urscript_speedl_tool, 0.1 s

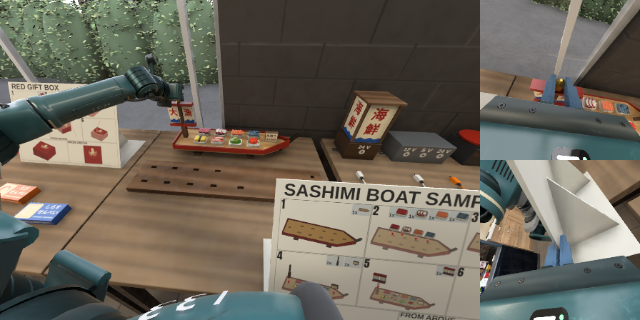R 446 312 81, -88 44 -18, 8 51 86, 3. L -231 238 651, 9 49 87, 99 0 -10, 17. Base. Head 20 40. Camera 1219, 0 64 77, 100 0 0

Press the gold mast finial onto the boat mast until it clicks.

speedl(in_tool([0.000, 0.000, 0.000, 0.00, 0.00, 0.00]), a=5) # right
rq_move(254) # right
speedl(in_tool([0.000, -0.001, -0.003, -0.03, -0.06, 0.02]), a=5) # left
rq_move(236) # left
set_base([0.000, 0.000, 0.00])
set_head([0.00, 0.00])
